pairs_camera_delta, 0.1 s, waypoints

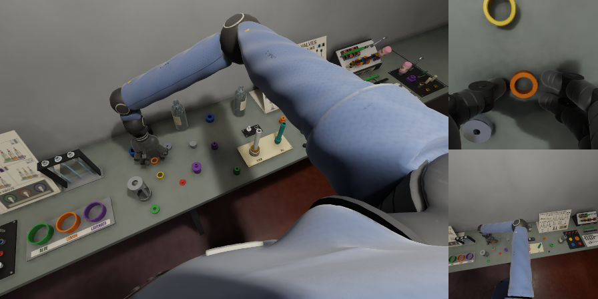R -330 44 1007, 0 54 84, -99 12 -8, 40, tips 0 -32 176, 15 30 178, -15 30 178. Base. Head -21 57. Camera 890, 0 -55 -84

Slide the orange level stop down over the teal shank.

position x=+0 y=+1 z=-1 rotation rx=+0.0 ry=+0.3 rz=-0.2 grip=-9 thumb thumb_x=+0 thumb_y=+5 thumb_z=+0 index index_x=+0 index_y=-4 index_z=+0 middle middle_x=+0 middle_y=-4 middle_z=+0 | base forward=+0 left=+1 turn_left=+0.0 | head pan=+0.2 tilt=+0.0
